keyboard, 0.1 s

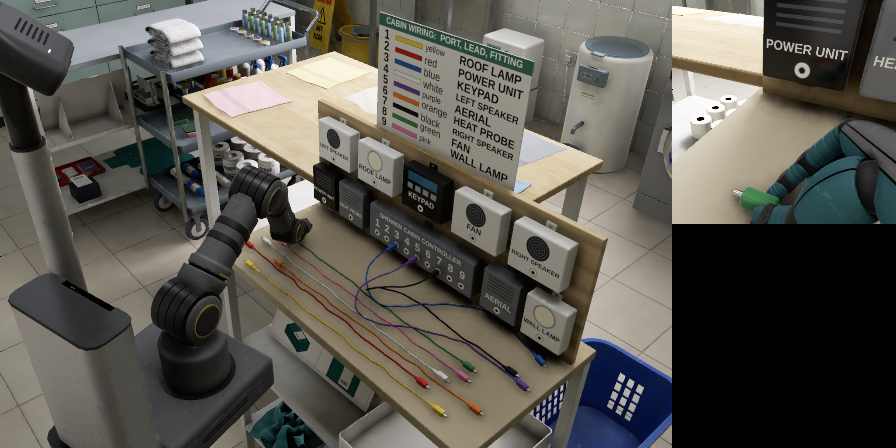R -130 1043 1494, -41 76 50, 77 0 64, 1, tips 14 29 105, 13 48 105, 5 37 57. Base. Camera 1054, 0 56 83, 100 1 0

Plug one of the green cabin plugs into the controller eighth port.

> d2 r11 s2 e2 x1 index 1 -1 -1 middle 0 0 -1
